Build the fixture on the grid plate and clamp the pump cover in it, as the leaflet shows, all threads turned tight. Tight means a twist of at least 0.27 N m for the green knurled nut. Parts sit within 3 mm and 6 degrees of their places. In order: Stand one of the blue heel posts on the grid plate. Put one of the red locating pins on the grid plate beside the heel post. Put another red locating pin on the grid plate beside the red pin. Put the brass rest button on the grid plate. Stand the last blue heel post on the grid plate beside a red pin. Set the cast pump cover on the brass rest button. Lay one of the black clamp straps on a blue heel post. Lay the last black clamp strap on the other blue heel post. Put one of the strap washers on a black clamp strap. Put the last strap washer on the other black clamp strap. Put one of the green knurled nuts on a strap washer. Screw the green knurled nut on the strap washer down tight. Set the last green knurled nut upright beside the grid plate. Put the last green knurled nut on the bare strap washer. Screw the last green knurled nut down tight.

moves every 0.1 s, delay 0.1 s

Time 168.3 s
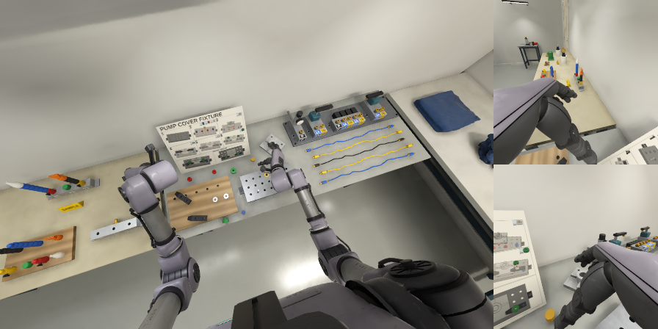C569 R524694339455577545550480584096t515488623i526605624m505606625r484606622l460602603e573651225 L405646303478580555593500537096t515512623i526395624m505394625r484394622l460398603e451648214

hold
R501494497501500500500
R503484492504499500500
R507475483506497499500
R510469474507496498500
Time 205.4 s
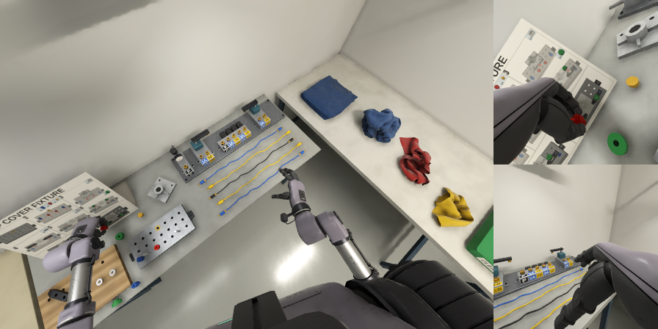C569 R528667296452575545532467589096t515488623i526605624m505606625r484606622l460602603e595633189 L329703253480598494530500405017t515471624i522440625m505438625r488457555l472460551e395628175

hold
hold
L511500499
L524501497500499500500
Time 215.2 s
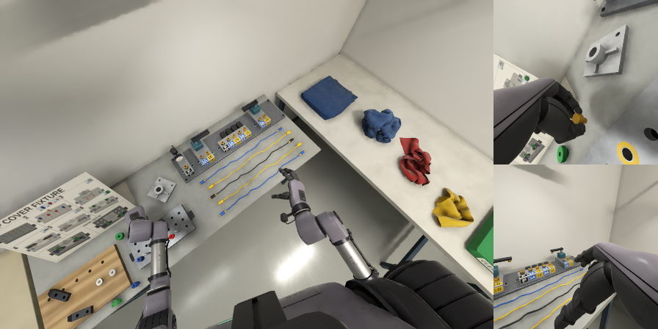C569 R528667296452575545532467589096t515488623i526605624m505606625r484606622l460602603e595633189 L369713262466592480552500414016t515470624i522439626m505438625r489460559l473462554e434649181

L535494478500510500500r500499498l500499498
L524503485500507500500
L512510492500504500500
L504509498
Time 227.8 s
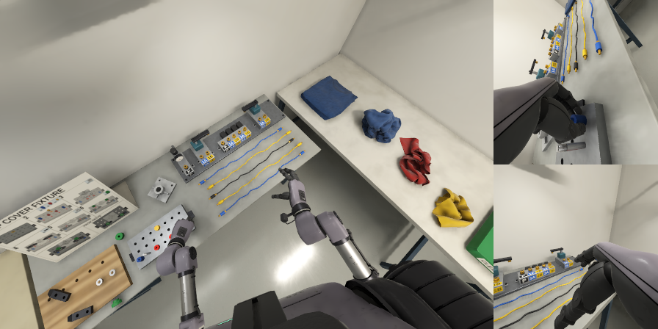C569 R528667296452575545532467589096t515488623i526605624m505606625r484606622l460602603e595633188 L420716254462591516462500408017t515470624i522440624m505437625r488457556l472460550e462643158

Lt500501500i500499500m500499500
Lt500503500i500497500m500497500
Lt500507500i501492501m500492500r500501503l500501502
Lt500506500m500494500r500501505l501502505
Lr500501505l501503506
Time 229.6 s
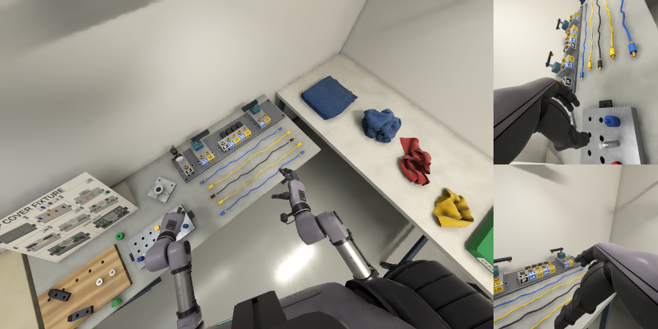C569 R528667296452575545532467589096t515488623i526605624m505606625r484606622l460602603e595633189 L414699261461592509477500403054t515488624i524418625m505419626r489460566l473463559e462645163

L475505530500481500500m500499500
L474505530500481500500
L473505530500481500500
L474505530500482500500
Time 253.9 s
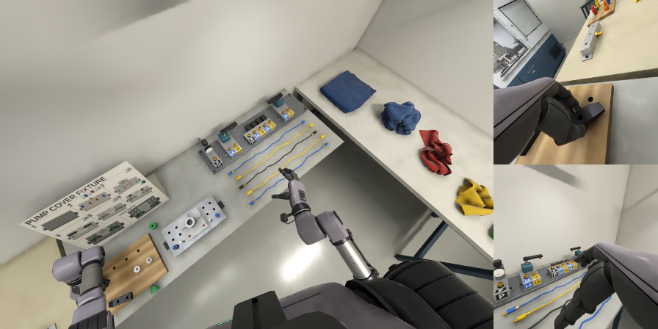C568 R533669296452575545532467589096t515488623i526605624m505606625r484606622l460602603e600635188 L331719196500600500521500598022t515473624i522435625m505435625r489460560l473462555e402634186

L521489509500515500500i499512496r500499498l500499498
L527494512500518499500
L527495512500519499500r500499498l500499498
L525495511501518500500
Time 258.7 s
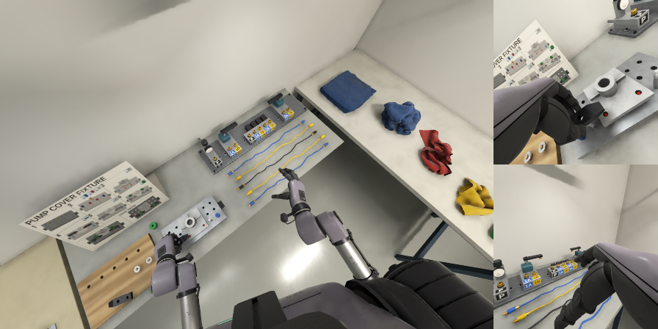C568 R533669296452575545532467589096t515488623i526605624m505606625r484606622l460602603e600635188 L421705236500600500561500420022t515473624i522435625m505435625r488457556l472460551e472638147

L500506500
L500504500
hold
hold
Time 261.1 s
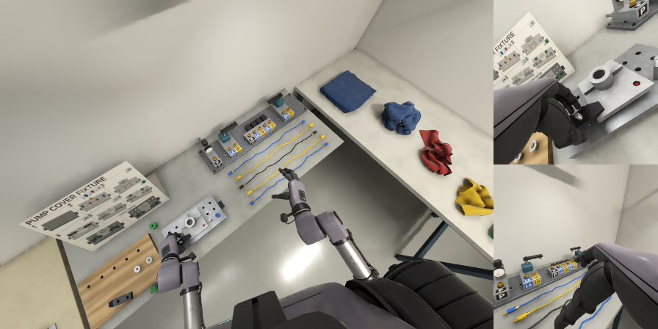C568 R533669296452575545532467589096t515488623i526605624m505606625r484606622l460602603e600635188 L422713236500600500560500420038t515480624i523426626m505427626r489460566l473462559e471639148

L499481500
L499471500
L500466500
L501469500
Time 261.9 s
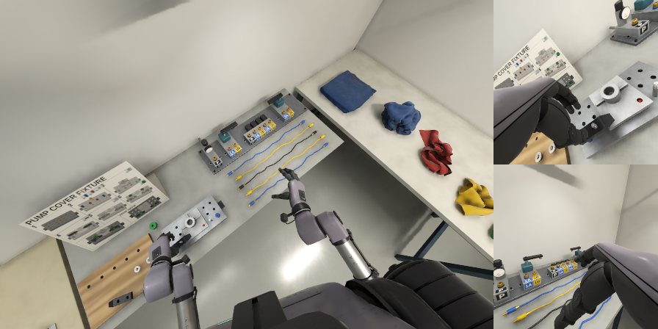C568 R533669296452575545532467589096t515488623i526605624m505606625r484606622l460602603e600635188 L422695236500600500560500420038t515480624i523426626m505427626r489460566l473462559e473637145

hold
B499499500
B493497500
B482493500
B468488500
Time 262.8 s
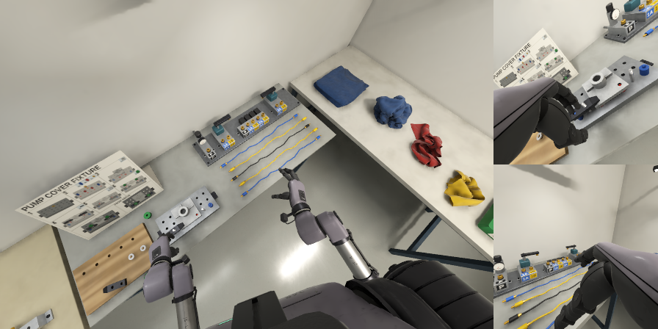C569 R536670293452575545531467589096t515488623i526605624m505606625r484606622l460602603e604635186 L425695232500600499561500421038t515480624i523426626m505427626r489460566l473462559e478637142

B444480501
B451482500
B458485500
B469489500
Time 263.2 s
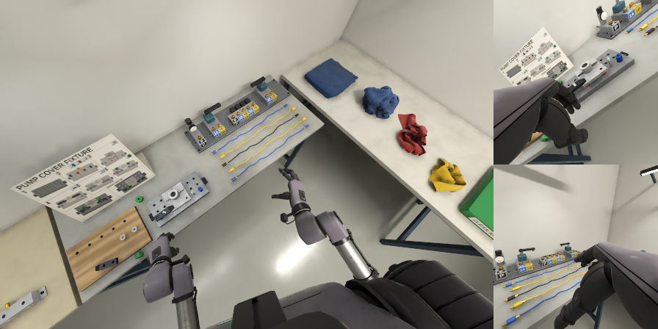C568 R535668295452575545532467589096t515488623i526605624m505606625r484606622l460602603e601633187 L423694236500600499560500420038t515480624i523426626m505427626r489460566l473462559e474636145

B483494500
hold
hold
hold
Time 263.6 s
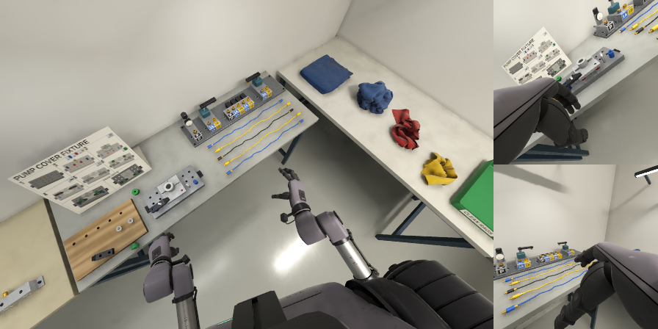C568 R532667296452575545532467589096t515488623i526605624m505606625r484606622l460602603e599633189 L421693236500600500561500421038t515480624i523426626m505427626r489460566l473462559e472635146

hold
hold
hold
L490501499499504498500t500501500i500499500m500499500
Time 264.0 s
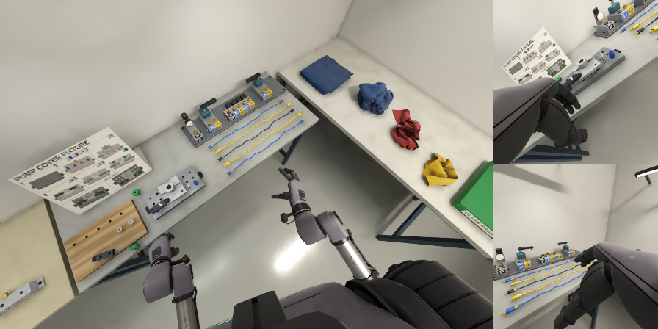C569 R534671292453575546533467589096t515488623i526605624m505606625r484606622l460602603e600637184 L422697234500600500560500420038t515480624i523426626m505427626r489460566l473462559e473639142

L479503497498508497500t500502500i500498500m500498500
L465504495497512495500
L459506493497515493500t500501500
L452506492497516493500
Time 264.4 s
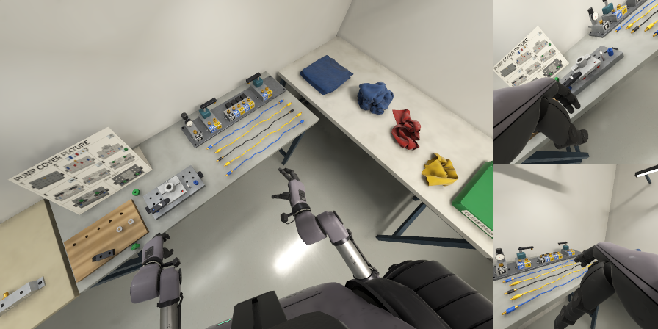C569 R534671292453575545533467589096t515488623i526605624m505606625r484606622l460602603e600637184 L414698233504600497551495414041t515481624i523425626m505425626r489460566l473462559e451637137

L449507492497516493500
L447507492497514493500
L446507492497512494500
L446507492498509496500
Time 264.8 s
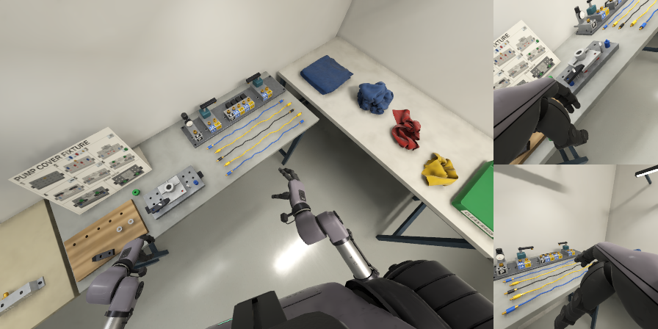C569 R534671292452575545533467589096t515488623i526605624m505606625r484606622l460602603e600637184 L394702229513599490529486405042t515482624i523425626m505425626r489460566l473462559e406617137

L447507492499506497500
L446507491500504498500
L447506492501502500500
L448507491502499502500
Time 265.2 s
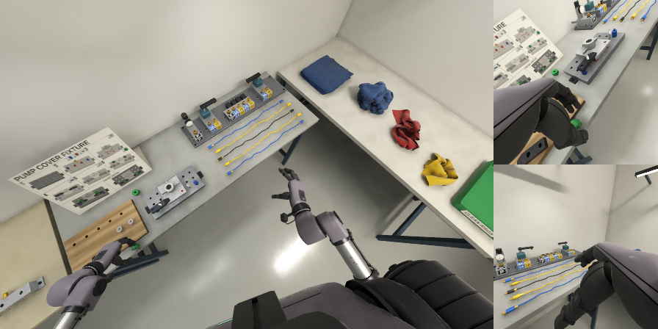C569 R534671292453575546533467589096t515488623i526605624m505606625r484606622l460602603e600637184 L370705225517598487518483403042t515482624i523425626m505425626r489460566l473462559e389604148

L449508490502497504500
L449508490503495506500
L449508490505494507500
L449508490506493509500
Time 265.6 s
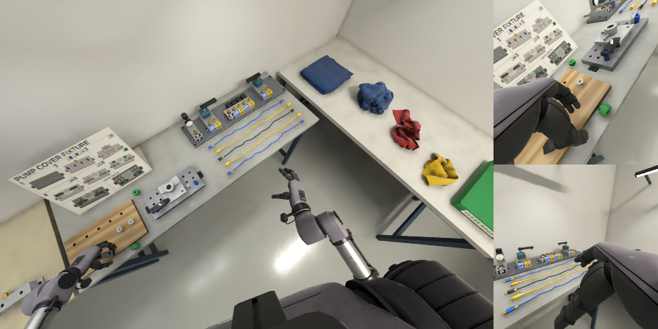C569 R534671292453575546533467589096t515488623i526605624m505606625r484606622l460602603e600637184 L348708222513599491522488403042t515482624i523425626m505425626r489460566l473462559e387607154

L453508491505492510500
L466513492504494508500
L483517496502497504500
L494512499
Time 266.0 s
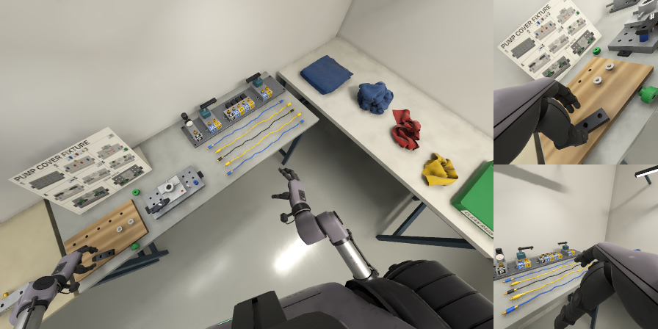C569 R534671292453575546533467589096t515488623i526605624m505606625r484606622l460602603e600637184 L328712219501600500533499406042t515482624i523425626m505425626r489460566l473462559e388614161

L498505500
hold
hold
hold
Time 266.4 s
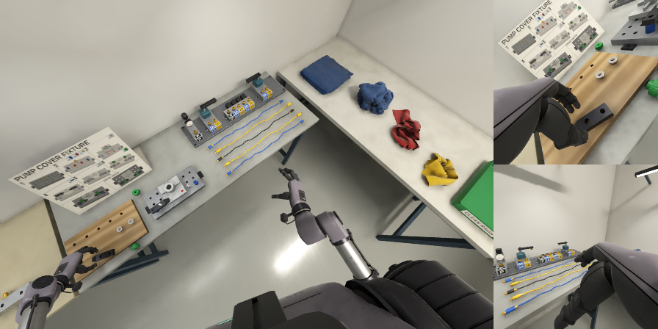C569 R534671292453575546533467589096t515488623i526605624m505606625r484606622l460602603e600637184 L326715218500600500534500406042t515482624i523425626m505425626r489460566l473462559e389618164

hold
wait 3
L499499500
hold
hold
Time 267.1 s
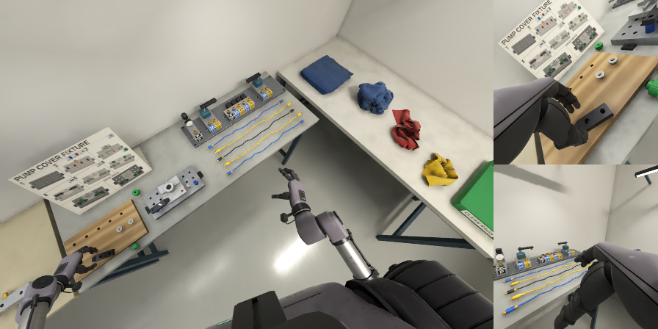C569 R534671292453575546533467589096t515488623i526605624m505606625r484606622l460602603e600637184 L326715218500600500534500406042t515482624i523425626m505425626r489460566l473462559e389618164

hold
L504508502
L508516504t500498500i500502500m500502500
L509520504t500495500i499506500m500506500
L505517502t500495500
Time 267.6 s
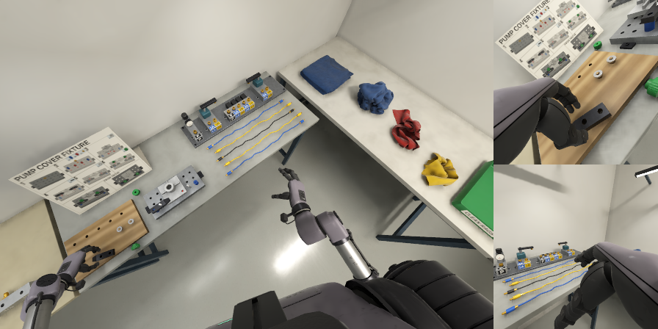C569 R534671292453575546533467589096t515488623i526605624m505606625r484606622l460602603e600637184 L328718219500600500534500406041t515481624i523425626m505425626r489460566l473462559e391621166

L502510501t500495500i499506500m500506500
Lt500496500i499506500m500506500
Lt500496500i499506500m500506500
Lt500496500i499506500m500506500
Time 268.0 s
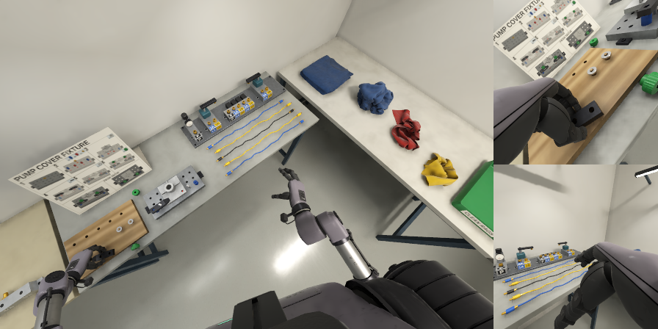C569 R534671292453575546533467589096t515488623i526605624m505606625r484606622l460602603e600637184 L329723220500600500534500406028t515476624i522432626m505432626r489460566l473462559e393624169

L500500499t500499499i500502499m500501499
Lt501490497i500506498m500505497r500500499l500500499
Lt502480494i499509497m500509496r500500497l500500497
Lt503474492i499513496m500512495
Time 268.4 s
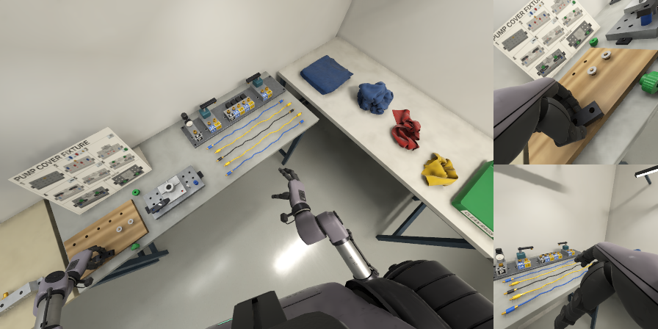C569 R534671292453575546533467589096t515488623i526605624m505606625r484606622l460602603e600637184 L329723220500600500534500406025t515475624i522435625m505435625r489460566l473462559e393624169

Lr500500497
Lt502475492i499513496r500500497l500500498
L500498501l500500498
L500488501r500500497l500500498
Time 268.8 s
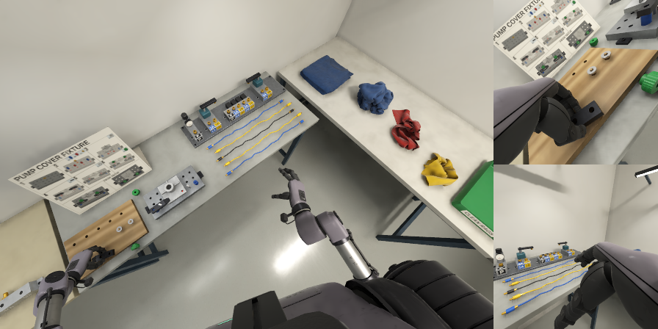C569 R534671292453575546533467589096t515488623i526605624m505606625r484606622l460602603e600637184 L329723220500600500534500406022t515473624i522436625m505436625r489460561l473462556e393624169

L502477504r500499497l500499498
L508468513
L516465523t503475492r500499498l500499498
L517471523
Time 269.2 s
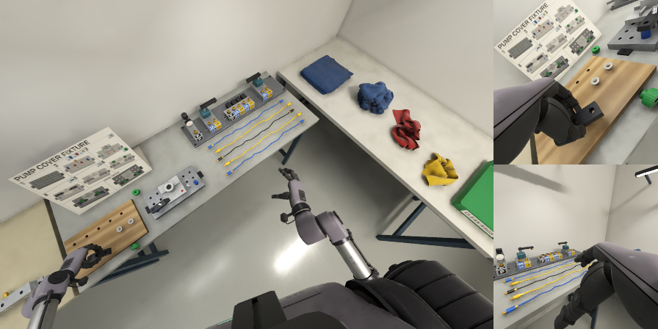C568 R532667296452575545532467589096t515488623i526605624m505606625r484606622l460602603e599633189 L331708225500600500535500406022t514473624i522436625m505436625r488459558l473461553e390614163

L513479518r500499498l500499498
L507488510
hold
L500499500
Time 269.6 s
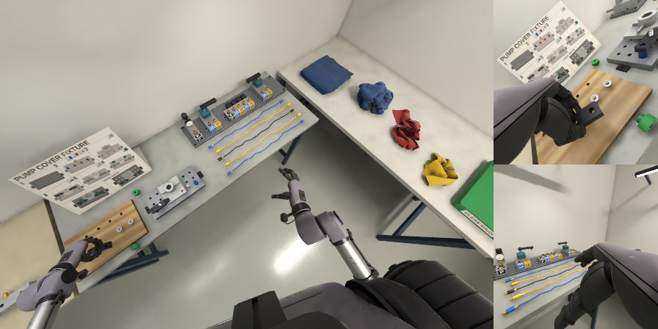C569 R534671292453575546533467589096t515488623i526605624m505606625r484606622l460602603e600637184 L337705230500600500534500406022t514473624i522436625m505436625r488458556l472461551e389612156

hold
B501500500
B508496500
B520490500
B533482500
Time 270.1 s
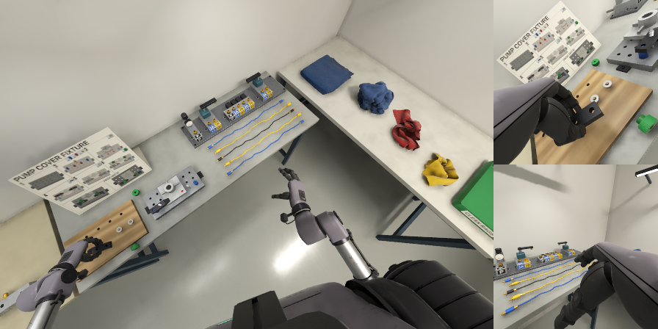C568 R532667297452575545532467589096t515488623i526605624m505606625r484606622l460602603e599633189 L335701232500600500535500406022t514473624i522436625m505436625r488458556l472460551e389608158

B544476500
B550473500
B549474500
B545477500
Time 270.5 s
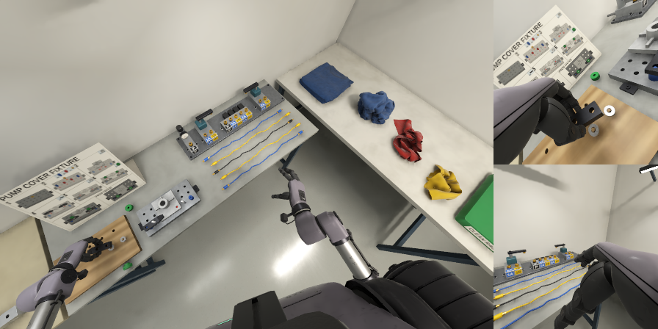C568 R532668301452575545531467589096t515488623i526605624m505606625r484606622l460602603e599634191 L336702235500600500536500407022t514473624i522436625m505436625r488458556l472460551e389609159

B537481500
B524487500
B511494500
hold
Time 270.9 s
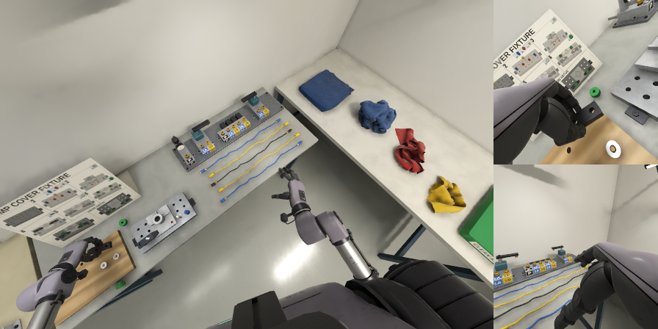C569 R535667295452575545532467589096t515488623i526605624m505606625r484606622l460602603e602633186 L338701230500600500535500406022t514473624i522436625m505436625r488458556l472460551e391609155

L499499498
hold
hold
Lt504475492r500499500l500499500
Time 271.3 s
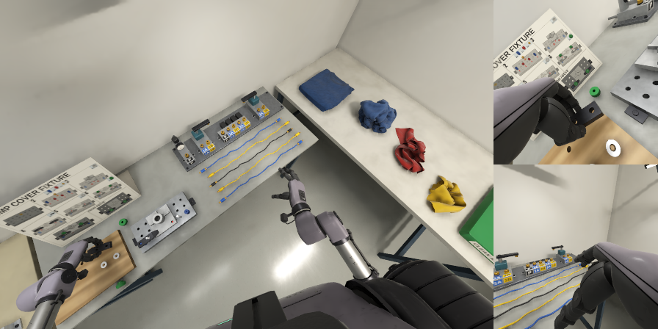C569 R535667294452575545532467589096t515488623i526605624m505606625r484606622l460602603e602633186 L338701229500600500535500406022t514473624i522436625m505436625r488458556l472460551e391608155

hold
hold
L510499505500499500500
L522498510500498500500
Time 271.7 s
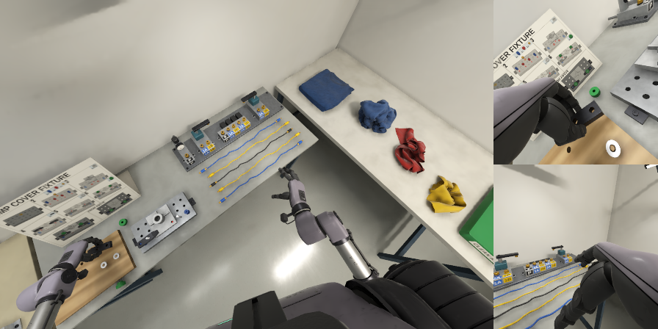C568 R534670294453575545533467589096t515488623i526605624m505606625r484606622l460602603e600635185 L337703231500600500534500406022t515473624i522436625m505436625r488457556l472460551e390611157

L536498515500496500500
L543498519500495500500
L547497521500495500500
L548496522500495500500
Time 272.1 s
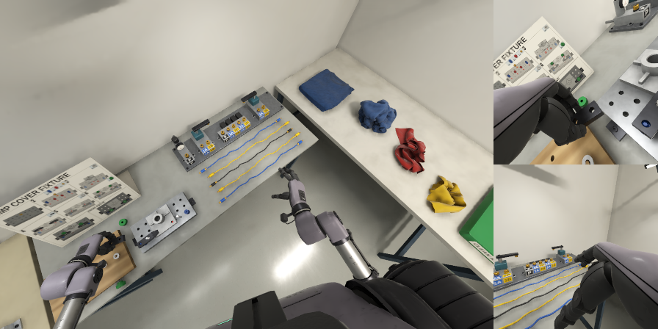C568 R534670294453575545533467589096t515488623i526605624m505606625r484606622l460602603e600635185 L353703237500600500540500408022t515473624i522436625m505436625r488457556l472460551e396615152

L547496522501495500500
L548497523501495500500
L548497522500495500500
L548497522500495500500
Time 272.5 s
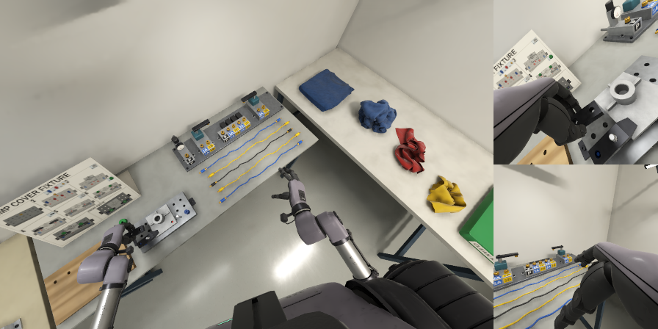C568 R534670294453575546533467589096t515488623i526605624m505606625r484606622l460602603e600635185 L374702247500600500547500412022t515473624i522436625m505436625r488457556l472460551e410628151

L547497522500495500500
L548497522500495499500
L548496522500495499500
L548497522500495500500
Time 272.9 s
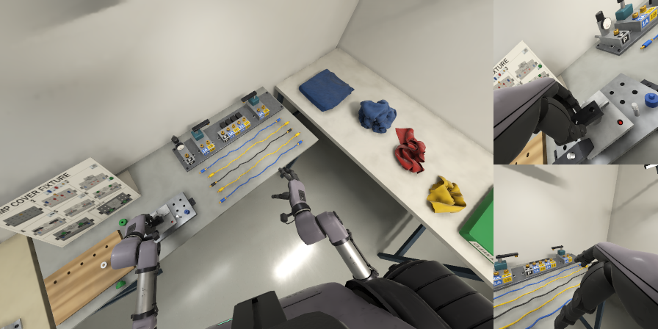C568 R534670294453575546533467589096t515488623i526605624m505606625r484606622l460602603e600635185 L395700256500600500554500416022t515473624i522436625m505436625r488457556l472460551e433644158

L548497521500495500500
L545499520500496500500
L531505515500497500500
L517512508
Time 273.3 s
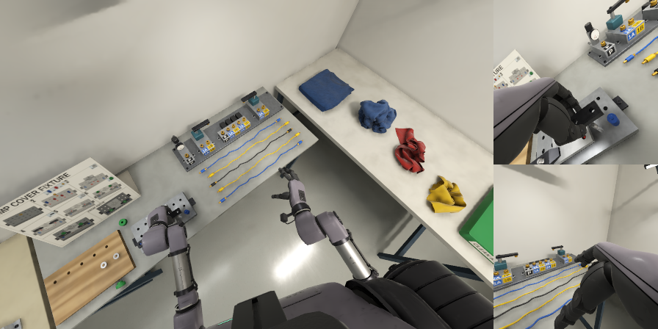C568 R534670294453575546533467589096t515488623i526605624m505606625r484606622l460602603e600635185 L415700265500600500560500420022t515473624i522436625m505436625r488457556l472460551e463651171

L506510502
hold
hold
hold
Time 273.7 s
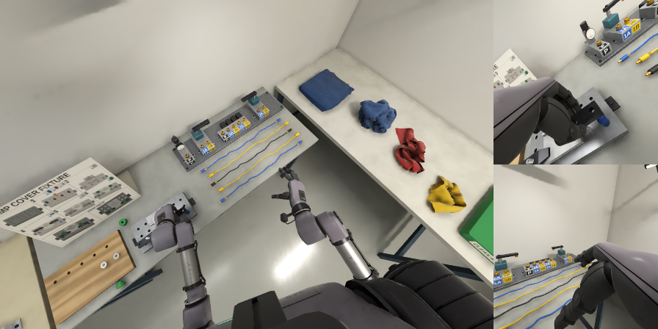C568 R534670294453575545533467589096t515488623i526605624m505606625r484606622l460602603e600635185 L417703265500600500560500420022t515473624i522436625m505436625r488457556l472460551e469651174

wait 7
Lt502475491m500511496
hold
hold
L499502499500500498500
